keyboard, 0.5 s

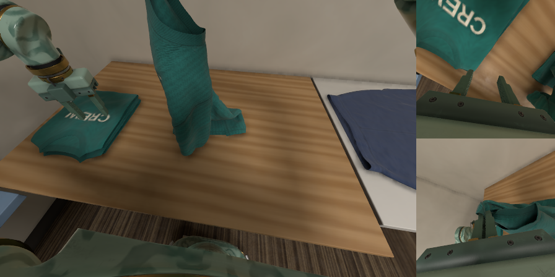R -76 15 333, -54 45 71, 75 64 16, 3. L -344 300 309, 0 100 0, 97 0 25, 54. Base. Head 9 54. Camera 446, 0 81 58, 100 0 0

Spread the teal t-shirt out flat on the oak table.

R> a42 f1 w32 i1 q1 j3 x1 L> a3
